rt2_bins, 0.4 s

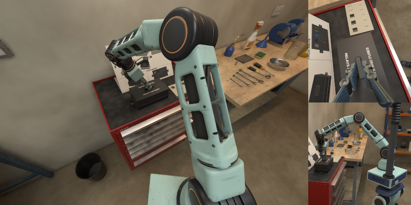R 558 232 110, 28 -41 -87, -82 -57 -1, 15. Camera -3 142 609, 65 6 -76, 9 -100 0

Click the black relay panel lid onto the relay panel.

0 128 127 122 128 128 128 255
